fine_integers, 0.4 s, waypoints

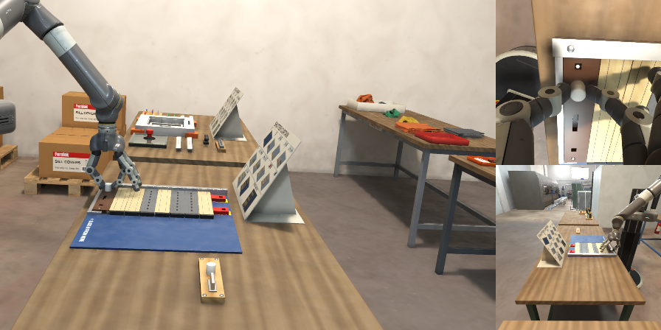R 488 -169 39, 1 -4 -100, 39 -92 4, 16, tips 0 -21 175, 30 97 176, 0 18 177, -30 95 177. Base. Camera -1004 -1051 541, 94 26 -23, 28 -96 9
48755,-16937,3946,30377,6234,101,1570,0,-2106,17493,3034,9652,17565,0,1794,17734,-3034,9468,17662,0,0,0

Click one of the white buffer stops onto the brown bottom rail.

48701,-16994,3337,30372,6242,102,91,0,-1698,17359,3034,9471,17667,0,1051,17484,-3034,9434,17678,11,0,5
